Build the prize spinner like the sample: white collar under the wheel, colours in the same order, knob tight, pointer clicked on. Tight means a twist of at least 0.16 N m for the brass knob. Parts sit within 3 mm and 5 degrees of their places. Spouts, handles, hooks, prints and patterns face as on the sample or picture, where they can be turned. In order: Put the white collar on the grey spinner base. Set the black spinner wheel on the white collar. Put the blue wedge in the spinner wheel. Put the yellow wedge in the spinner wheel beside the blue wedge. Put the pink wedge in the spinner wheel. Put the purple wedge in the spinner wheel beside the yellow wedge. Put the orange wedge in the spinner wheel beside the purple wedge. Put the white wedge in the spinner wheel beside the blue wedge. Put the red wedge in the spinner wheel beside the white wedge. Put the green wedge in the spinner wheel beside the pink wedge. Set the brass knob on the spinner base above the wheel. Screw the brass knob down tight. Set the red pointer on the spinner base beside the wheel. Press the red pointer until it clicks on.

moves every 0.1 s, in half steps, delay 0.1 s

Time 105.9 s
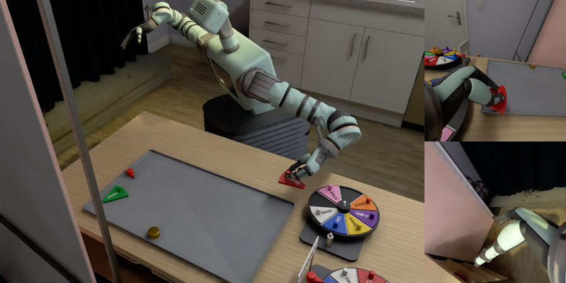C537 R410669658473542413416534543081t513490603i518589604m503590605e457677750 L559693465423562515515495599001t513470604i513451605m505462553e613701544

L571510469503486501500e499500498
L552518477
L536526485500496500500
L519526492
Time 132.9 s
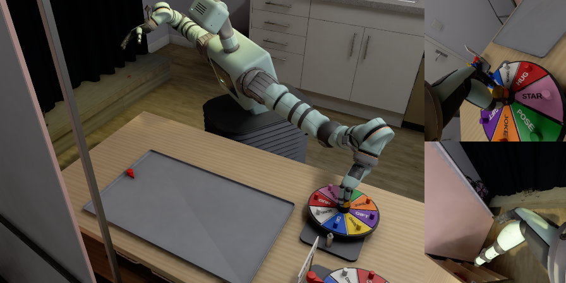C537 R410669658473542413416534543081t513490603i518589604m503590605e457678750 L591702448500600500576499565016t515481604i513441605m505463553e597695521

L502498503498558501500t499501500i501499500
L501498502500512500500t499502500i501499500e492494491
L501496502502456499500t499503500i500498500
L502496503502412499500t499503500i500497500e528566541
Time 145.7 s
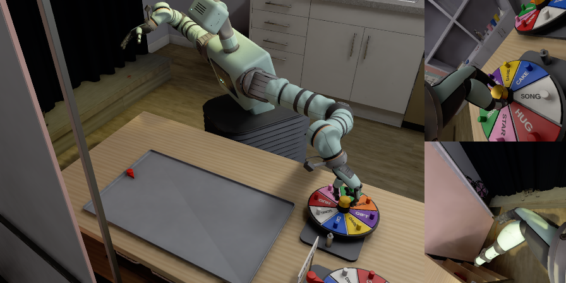C537 R410669658473542413416534543081t513490603i518589604m503590605e458677750 L591703448501600500419500558017t513481605i512439606m506464562e604681526

L501496502501546502500t501492498i502514497m500500498
L501496502499588503500t501487496i502518495m500500497
L501496502498606501500
L499496503500610500500m500500497
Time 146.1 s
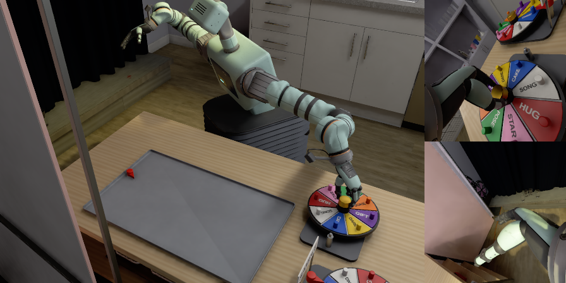C537 R410669658473542413416534543081t513490603i518589604m503590605e458677750 L591703448499600501452499588015t513480604i512441605m506464560e606690529

L499494503500610500500i503516496m500500497e487544499
L502494503498608501500
L501494504498608501500m500500497e478502474
L501494504499610498500t500490498i501512498
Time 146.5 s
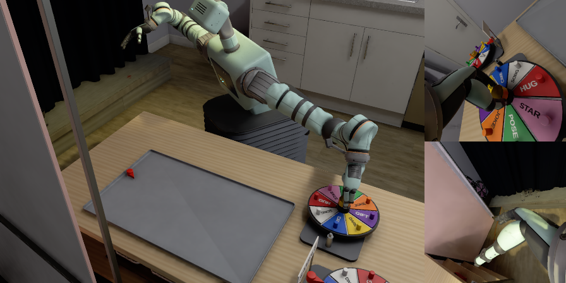C537 R410669658473542413416534543081t513490603i518589604m503590605e458677750 L591703448499600501541499591015t513480604i513441605m506464557e603699528

L499494503499610498500t500497499i500504499m500500501
L499494503500600500500t500501500i500499500e460438445
Re495502496 L499494503498562501500t500501500
L501494502499514498500t500502500i500498500
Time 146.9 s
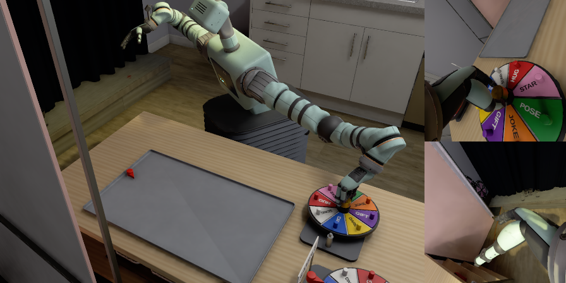C537 R410669658473542413416534543081t513490603i518589604m503590605e457677750 L591703448499600500590501544018t513483604i512440606m506464557e596689519

L502496503501458497500t500502500i500498500
L502498503502412499500t500504500i500496500
L502498503500394500500t500503500m500500501e538552552
L502496503498392501500m500500503e529534543
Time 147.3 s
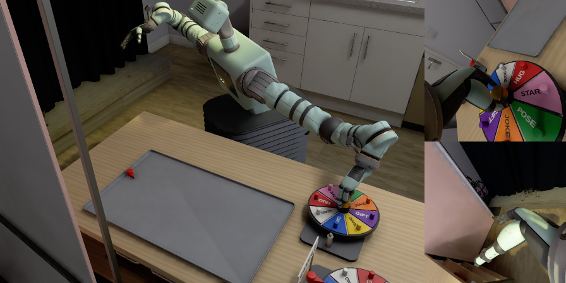C537 R410669658473542413416534543081t513490603i518589604m503590605e457678750 L591703448501600501554499584023t513486604i512436606m506464558e602697527

L499498503498392501500
L499498503500392500500m500500503e520484518
L501496502500392500500
L500496500500392500500t500497500i501504500m500500502
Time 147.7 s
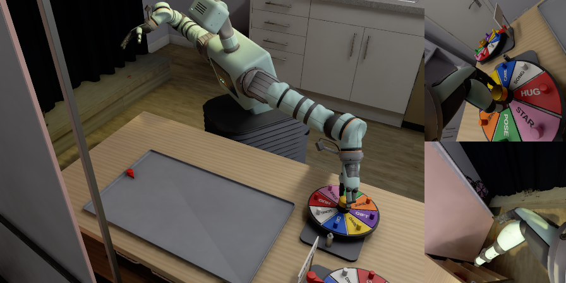C537 R410669658473542413416534543081t513490603i518589604m503590605e457678750 L591703449500600501476499597024t513486604i512435606m506464561e607695532

L501496502498390501500t500495500i501507500e491428472
L501496502498398501500
L501496502499436498500t500495500i500501500
Lt500496500
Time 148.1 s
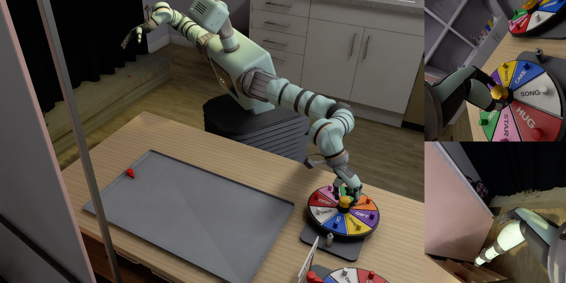C537 R410669658473542413416534543081t513490603i518589604m503590605e457678750 L591703448501600501420500560018t513482604i513439606m506464562e604681527

L501496502t500501500i500503499
L501496502499508503500t500496499i500509498m500500499
L501496502499546503500t501491498i501514497m500500497
L501496502500586500500t501487497i502516496
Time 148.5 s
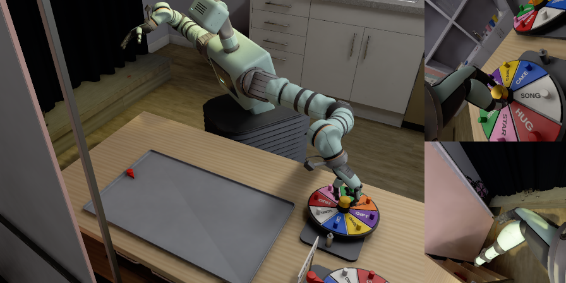C537 R410669658473542413416534543081t513490603i518589604m503590605e457678750 L591703448500600501428499570016t513481604i512440605m506464562e605684528

L501496504500606500500m500500497
L499496503498610501500t500488497i502515496m500500497e497568514
L499496503498608501500
L499496503500608500500m500500497e484522487
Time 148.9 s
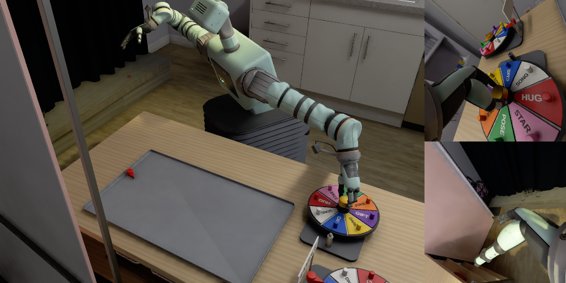C537 R410669658473542413416534543081t513490603i518589604m503590605e457678750 L591703448500600501501499600015t513480604i512441605m506463558e606698531

L501496502500610500500e475502471
L502496503500610500500t500491498i502511497
L502494503500610500500t500497499i501504499m500500501e465456452
L499494503498602501500t500501500i500499500
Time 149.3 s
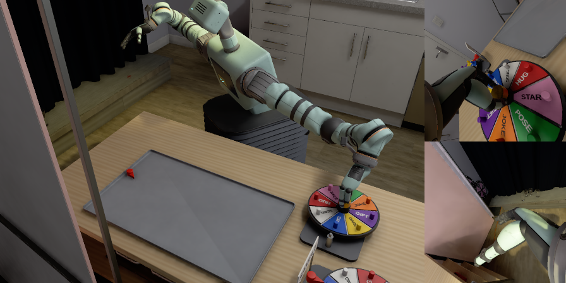C537 R410669658473542413416534543081t513490603i518589604m503590605e457678750 L591703448500600501567499574015t514480604i512441605m506464556e602697526

L499494503497562499500i500499500
L502494503499522498500t500501500i500498500
L502496503t499501500i500497500
Lt499503500i500496500
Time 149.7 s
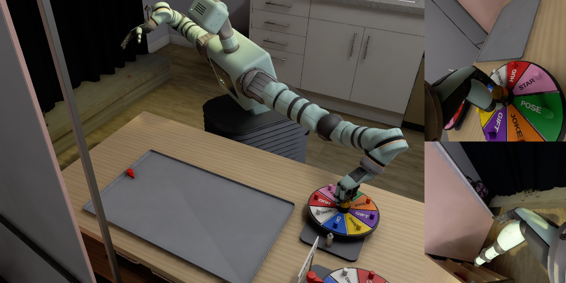C537 R410669658473542413416534543081t513490603i518589604m503590605e457678750 L591703448500600500591500542019t514482604i512439605m506463557e596688519

L501498502500498500500
L501498502500490500500m500500502
L501498502500454500500m500500504
L502496503502414499500e533556545
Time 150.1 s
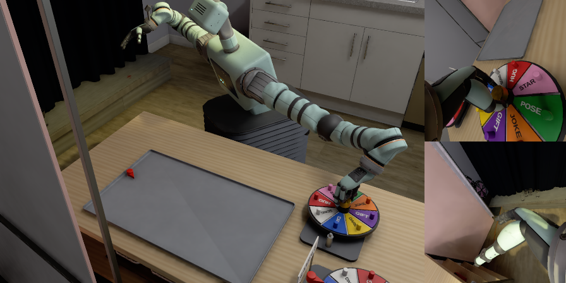C537 R410669658473542413416534543081t513490603i518589604m503590605e457678750 L591703448500600501583499556023t513485604i512435605m506464559e598691522

L502496503500394500500i501500500m500500503
L499496503498392501500t500501500
L499498503498392501500e525508534
L501498502500392500500
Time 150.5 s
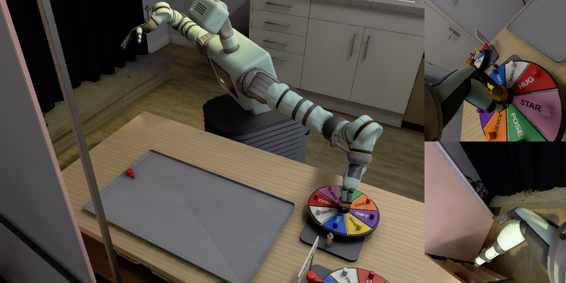C537 R410669658473542413416534543081t513490603i518589604m503590605e457678750 L591703448500600501516499599023t513486604i513436605m506464562e605698531

L501496502500392500500e512462504
L501496502500392500500t500497500i500502500
L501496502498390501500t500495500i500504500
L501498502498398501500i500504500
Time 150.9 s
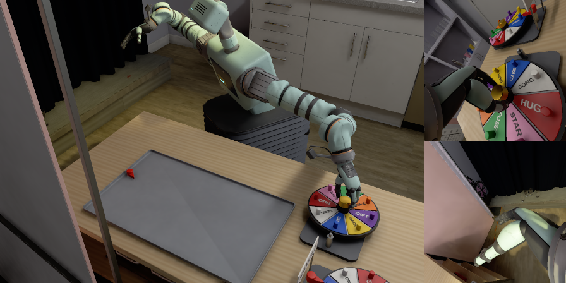C537 R410669658473542413416534543081t513490603i518589604m503590605e457678750 L591703449500600501438499579021t513484604i513437605m506464562e607686530

L500496500497436499500t500496500i500504500
Lt500496500i500499500
Li500504499
L502496503501508502500t501492498i501510498m500500498
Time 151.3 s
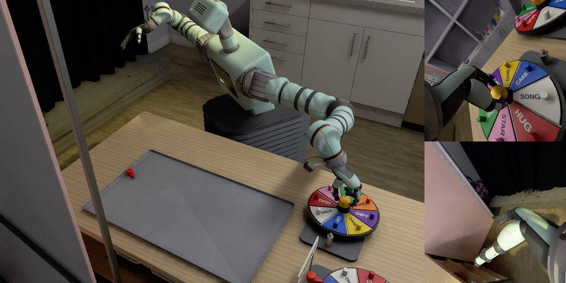C537 R410669658473542413416534543081t513490603i518589604m503590605e457678750 L591703448500600500419500559018t513482605i513438605m506464562e604679527

L501496502501546502500t501487497i501514497m500500497
L501496502500588500500
L502496503500606500500t500487497i502514497m500500497e510582525
L502496503498608501500m500500497
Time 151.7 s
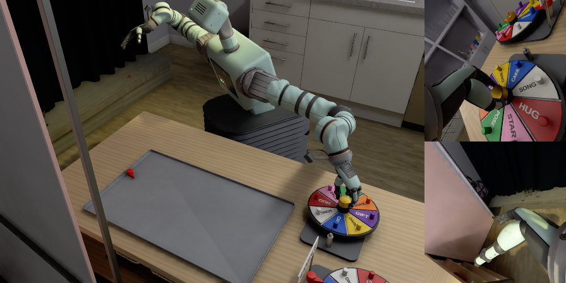C537 R410669658473542413416534543081t513490603i518589604m503590605e457678750 L591703448500600501461499592015t514480604i512440605m506464559e607692531

L501496502498608501500
L501496502500610500500m500500497e481528486
L501496502500610500500
L501496502500610500500t499490498i501510498e469484461
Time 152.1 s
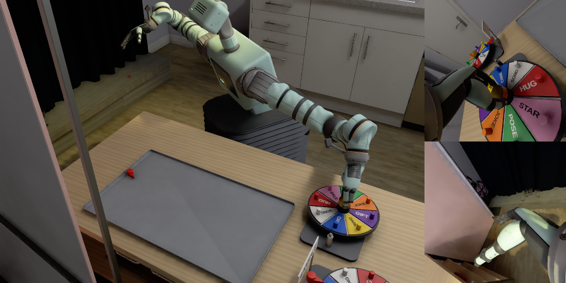C537 R410669658473542413416534543081t513490603i518589604m503590605e457678750 L591703448500600501532499595015t514480604i513440605m506463556e605698531

L501496502500610500500t500497499i500503499m500500501
L501496502498602501500t500501500i500499500
L499494503497562499500t500501500i500498500
L499496503499514498500t500502500
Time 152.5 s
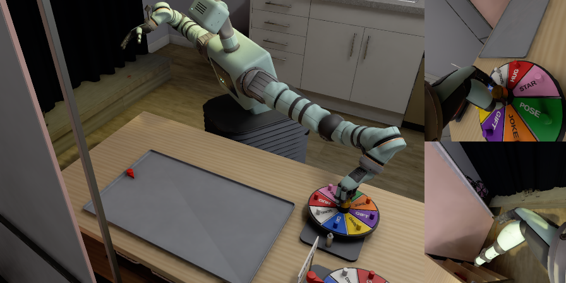C537 R410669658473542413416534543081t513490603i518589604m503590605e457678750 L591703448499600500590500544018t515482604i513439605m506463556e597688520

L502498503502456499500t499502500i500497500
Re500496500 L504498502502412499500t500502500i500498500e536558546
L502496503500394500500t500502500m500500501
L499496503498390501500t499502500i500499500m500500503e530532545
